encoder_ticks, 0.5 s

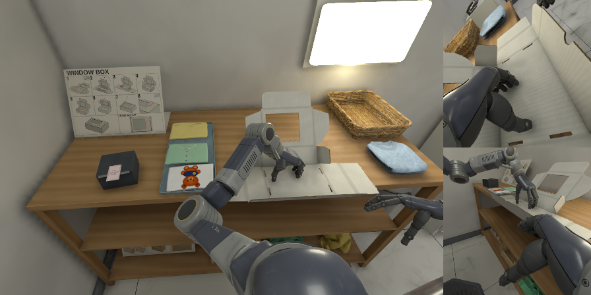R joints 104 18 -71 112 89 -104 -27, 320 -188 809, -18 64 -75, 76 57 31, 96, tips 15 -12 123, 21 105 124, 4 106 125, -12 107 121, -28 103 103. L joints 27 64 -65 74 82 -77 -44, 533 44 797, 1 -1 -100, -16 99 -1, 77, tips 15 -1 124, 21 -92 126, 4 -96 125, -12 -92 122, -28 -93 108. Torso joints 436. Base. Camera 10 299 1400, 76 -3 -65, -6 -100 -2
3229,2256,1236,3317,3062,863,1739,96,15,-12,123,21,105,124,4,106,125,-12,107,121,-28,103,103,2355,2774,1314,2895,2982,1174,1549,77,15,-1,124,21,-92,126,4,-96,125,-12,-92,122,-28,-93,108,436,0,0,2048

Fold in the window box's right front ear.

2947,2460,1335,3197,3126,1011,1828,96,15,-12,123,21,105,124,4,106,126,-13,107,121,-28,105,102,2355,2761,1307,2883,2980,1178,1534,63,16,-16,124,21,-84,126,4,-92,126,-12,-92,122,-27,-94,107,434,0,0,2048
